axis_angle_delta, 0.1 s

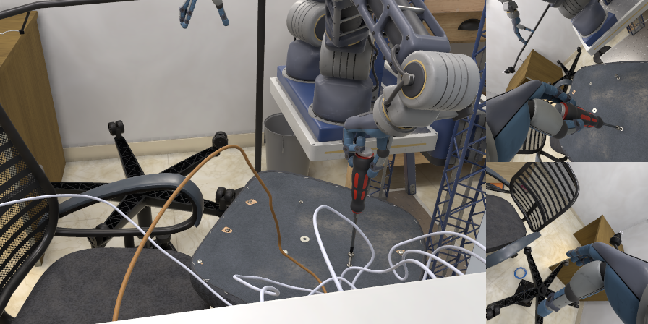R 521 8 951, 0 0 -100, 100 0 0, 81, tips 13 -10 103, 18 89 104, 3 90 105, -11 90 102. L 335 580 873, 2 -4 -100, -32 95 -4, 21, tips 12 -20 104, 19 -53 105, 5 -55 105, -8 -36 47. Camera 651 1224 1289, -16 -84 -51, -98 18 1

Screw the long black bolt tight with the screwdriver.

right position: 0.0 0.0 0.0; rotation: -0.02 -1.00 -0.03 0.1
left position: 0.1 0.0 0.1; rotation: 0.00 0.01 1.00 11.0; gripper: 0.7; thumb: 0.1 -2.2 -0.7; index: -0.1 0.7 -0.2; middle: -0.1 1.4 -0.7; ring: 0.0 0.0 0.0
